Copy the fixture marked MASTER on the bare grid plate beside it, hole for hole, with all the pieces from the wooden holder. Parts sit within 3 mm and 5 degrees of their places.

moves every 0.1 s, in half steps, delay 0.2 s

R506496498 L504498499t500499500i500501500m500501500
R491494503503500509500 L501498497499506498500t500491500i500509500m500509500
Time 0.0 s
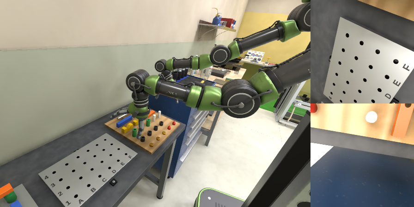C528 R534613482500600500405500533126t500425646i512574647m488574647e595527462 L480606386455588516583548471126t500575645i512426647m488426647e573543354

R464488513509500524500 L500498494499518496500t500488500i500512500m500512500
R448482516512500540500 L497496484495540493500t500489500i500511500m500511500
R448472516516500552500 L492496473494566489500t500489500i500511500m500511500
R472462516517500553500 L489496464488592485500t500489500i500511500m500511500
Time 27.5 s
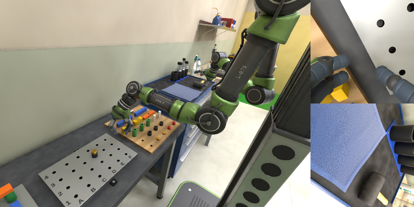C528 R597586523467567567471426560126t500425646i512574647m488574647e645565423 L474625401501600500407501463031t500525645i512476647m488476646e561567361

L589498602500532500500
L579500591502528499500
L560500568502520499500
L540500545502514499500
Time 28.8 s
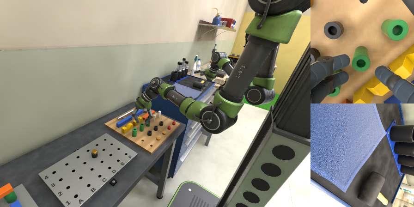C528 R597586523467567567471426560126t500425646i512574647m488574647e645565423 L496627428500600500401500490031t500525645i512476647m488476646e566567362

L501540497
L502524499
hold
hold
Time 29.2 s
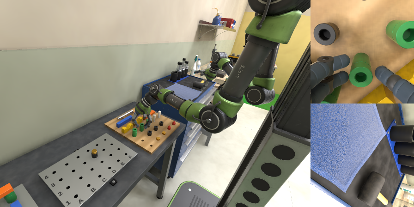C528 R597586523467567567471426560126t500425646i512574647m488574647e645565423 L496635428500600500401500490031t500525645i512476647m488476646e566567362

hold
Lt500497500i500504500m500504500
Lt500496500i500505500m500505500
Lt500496500i500505500
Lt500496500i500505500m500505500
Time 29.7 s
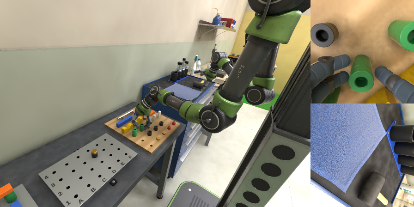C528 R597586523467567567471426560126t500425646i512574647m488574647e645565423 L496636428500600500401500490026t500522645i512479647m488479647e566567362

Lt500496500i500505500m500505500
Lt500496500i500505500m500505500
Lt500501500i500500499m500505500
Lt500498499i500503499m500502499
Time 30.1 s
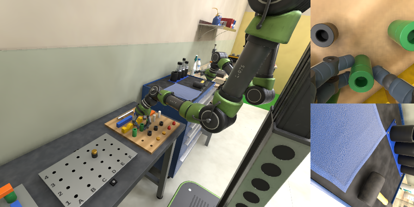C528 R597586523467567567471426560126t500425646i512574647m488574647e645565423 L496636428500600500401500490020t500519645i512483647m488483647e566567362

Lt500493498i500506498m500504498
Lt500489497i500508498m500505498
Lt500492497i500506498m500504498
Lm500505498
Li500507498
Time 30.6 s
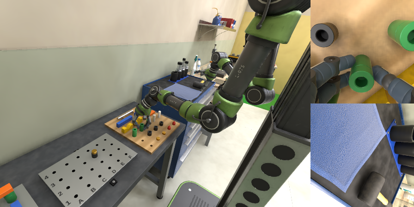C528 R597586523467567567471426560126t500425646i512574647m488574647e645565423 L496636428500600500401500490017t500518645i512483647m488485646e566567362

hold
hold
L501488497t500492498
L501474497m500506498
